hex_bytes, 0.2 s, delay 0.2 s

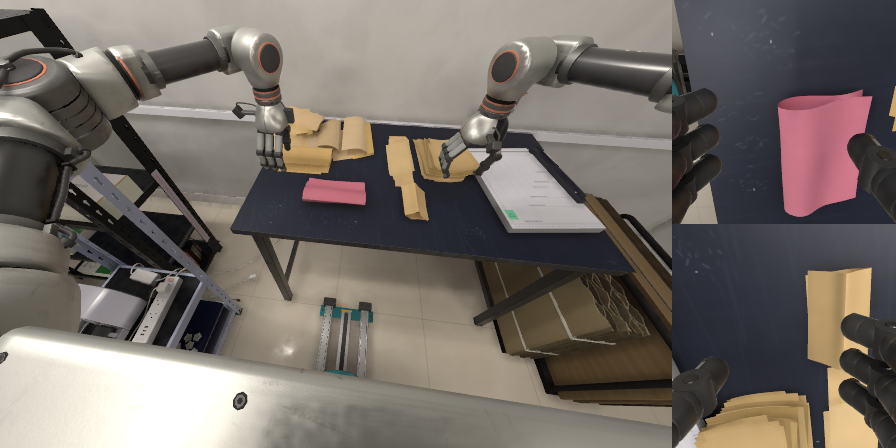R 336 377 481, 1 100 0, -99 1 13, 69, tips 0 -44 145, 23 42 147, 0 42 147, -23 43 147. L -154 377 539, 0 100 0, 20 0 98, 79, tips 0 49 145, 23 -48 147, 0 -48 147, -23 -48 147. Camera 1320, 0 79 62, 100 0 0

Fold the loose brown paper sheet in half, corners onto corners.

done
